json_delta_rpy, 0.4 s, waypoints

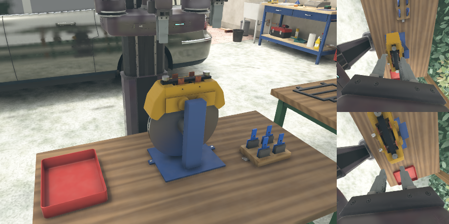R 360 -85 1195, 1 0 -100, 98 -18 1, 38. L 368 108 1234, 0 0 -100, 95 -32 0, 38. Base. Camera 1196 -398 1377, -82 33 -46, 37 93 1

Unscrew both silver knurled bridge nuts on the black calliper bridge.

{"right": {"position": {"x": 11.6, "y": 7.4, "z": -5.6}, "rotation": {"roll": -0.1, "pitch": 0.2, "yaw": -39.2}}, "left": {"position": {"x": 3.7, "y": -17.9, "z": -38.3}, "rotation": {"roll": -0.2, "pitch": 0.0, "yaw": -41.7}}}
